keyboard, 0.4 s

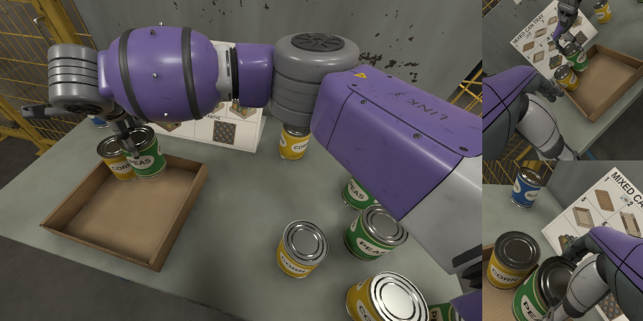R -242 338 350, 0 100 0, -22 0 97, 75, tips 14 1 126, 24 90 126, 7 91 126, -10 43 56. L -491 193 72, 0 100 0, -51 0 -86, 96, tips 15 10 124, 24 -104 125, 6 -105 126, -10 -40 66. Base. Head -14 50. Camera 1350, 0 77 64, 100 0 0

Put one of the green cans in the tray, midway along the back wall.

R> a2 f40 w5 x15
